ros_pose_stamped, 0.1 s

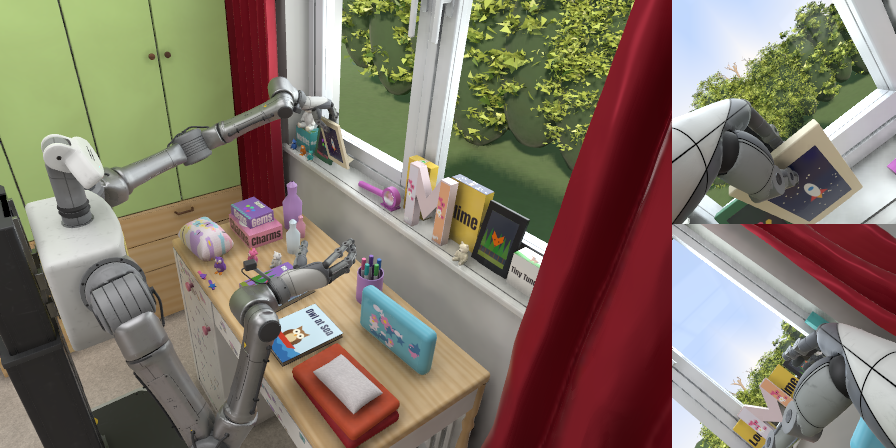R 526 -329 177, 80 58 14, 56 -81 18, 104, tips 9 -10 133, 25 112 135, 7 113 135, -11 113 131. L 927 248 196, 38 -5 -92, -92 11 -38, 6, tips 17 -40 134, 22 -62 136, 6 -61 135, -12 -60 131. Camera -7 -1109 838, 49 68 -54, 82 -57 3
right_pose: {position: {x: 0.5262, y: -0.3292, z: 0.1772}, orientation: {x: -0.602, y: -0.261, z: -0.736, w: 0.167}}
right_gripper: {position: 0.1037}
right_thumb: {thumb_x: 0.0088, thumb_y: -0.0100, thumb_z: 0.1331}
right_index: {index_x: 0.0249, index_y: 0.1122, index_z: 0.1349}
right_middle: {middle_x: 0.0065, middle_y: 0.1127, middle_z: 0.1354}
right_ring: {ring_x: -0.0114, ring_y: 0.1131, ring_z: 0.1314}
left_pose: {position: {x: 0.9267, y: 0.2481, z: 0.1957}, orientation: {x: -0.650, y: 0.734, z: -0.147, w: 0.129}}
left_gripper: {position: 0.0056}
left_thumb: {thumb_x: 0.0168, thumb_y: -0.0401, thumb_z: 0.1339}
left_index: {index_x: 0.0222, index_y: -0.0624, index_z: 0.1357}
left_middle: {middle_x: 0.0065, middle_y: -0.0613, middle_z: 0.1349}
left_ring: {ring_x: -0.0117, ring_y: -0.0601, ring_z: 0.1309}

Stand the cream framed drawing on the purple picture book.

right_pose: {position: {x: 0.5260, y: -0.3293, z: 0.1772}, orientation: {x: -0.602, y: -0.261, z: -0.736, w: 0.166}}
left_pose: {position: {x: 0.8920, y: 0.2258, z: 0.2181}, orientation: {x: -0.648, y: 0.732, z: -0.156, w: 0.138}}
left_gripper: {position: 0.0000}
left_thumb: {thumb_x: 0.0209, thumb_y: -0.0781, thumb_z: 0.1139}
left_index: {index_x: 0.0212, index_y: -0.0376, index_z: 0.1245}
left_middle: {middle_x: 0.0055, middle_y: -0.0500, middle_z: 0.1300}
left_ring: {ring_x: -0.0115, ring_y: -0.0563, ring_z: 0.1296}
